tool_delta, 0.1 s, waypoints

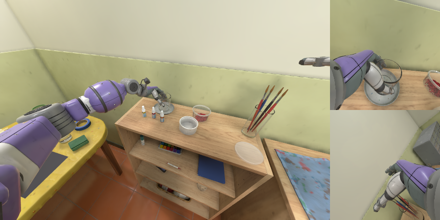R 374 62 262, -7 14 99, 100 -2 7, 96, tips 15 -12 123, 21 106 124, 4 106 125, -13 107 122. L -7 353 550, 68 73 -8, -12 0 -99, 68, tips 15 -3 125, 21 -86 125, 4 -86 125, -12 -82 122. Camera 1367, 0 61 79, 100 0 0

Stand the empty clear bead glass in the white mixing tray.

R500500500 L500500500500500500486t500494500i500503500m500502499r500501500
